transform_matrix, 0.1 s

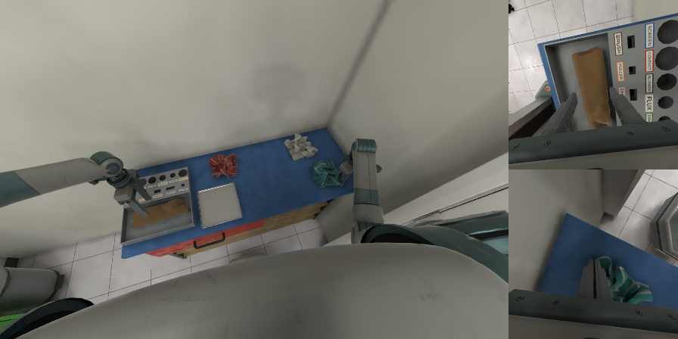R 464 -559 803, 0 -14 -99, -36 92 -13, 2. L 488 381 871, -18 -1 -98, 98 6 -18, 70. Base. Head -12 58. Camera 122 -14 1610, 51 -11 -85, -21 -98 0
right matrix: -0.933 -0.359 -0.001 0.464 -0.355 0.924 -0.138 -0.559 0.051 -0.129 -0.990 0.803; gripper: 0.002
left matrix: -0.066 0.982 -0.176 0.488 0.998 0.065 -0.014 0.381 -0.003 -0.177 -0.984 0.871; gripper: 0.070
base: 0.000 0.000 0.000
head: -0.210 1.014

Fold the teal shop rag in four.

right matrix: -0.940 -0.340 0.014 0.465 -0.339 0.931 -0.134 -0.557 0.032 -0.131 -0.991 0.812
left matrix: -0.066 0.986 -0.150 0.487 0.998 0.065 -0.011 0.373 -0.001 -0.151 -0.989 0.878; gripper: 0.067
